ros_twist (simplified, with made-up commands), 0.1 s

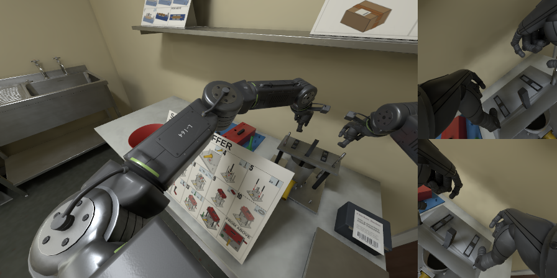R 735 -51 276, -1 18 -98, 100 9 0, 29, tips 13 10 91, 13 68 91, 6 36 62, -8 34 55, -18 33 50. L 734 69 274, -3 -19 -98, -100 9 1, 30, tips 13 -10 93, 12 -70 94, 5 -36 62, -8 -34 55, -18 -33 50. Base. Head 41 40. Camera 120 55 630, 58 49 -65, 65 -76 0

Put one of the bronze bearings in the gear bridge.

right_twist: {linear: {x: 0.000, y: 0.000, z: 0.000}, angular: {x: 0.00, y: 0.00, z: 0.00}}
right_gripper: {position: 0.029}
right_thumb: {thumb_x: 0.000, thumb_y: 0.000, thumb_z: 0.000}
right_index: {index_x: 0.000, index_y: 0.000, index_z: 0.000}
right_middle: {middle_x: 0.000, middle_y: 0.000, middle_z: 0.000}
right_ring: {ring_x: 0.000, ring_y: 0.000, ring_z: 0.000}
right_little: {little_x: 0.000, little_y: 0.000, little_z: 0.000}
left_twist: {linear: {x: 0.000, y: 0.000, z: 0.000}, angular: {x: 0.00, y: 0.00, z: 0.00}}
left_gripper: {position: 0.052}
left_thumb: {thumb_x: -0.005, thumb_y: 0.066, thumb_z: 0.019}
left_index: {index_x: 0.005, index_y: -0.052, index_z: 0.016}
left_middle: {middle_x: 0.000, middle_y: 0.000, middle_z: 0.000}
left_ring: {ring_x: 0.000, ring_y: 0.000, ring_z: 0.000}
left_little: {little_x: 0.000, little_y: 0.000, little_z: 0.000}
cmd_vel: {linear: {x: 0.000, y: 0.000}, angular: {z: 0.00}}
head: {pan: 0.00, tilt: 0.00}
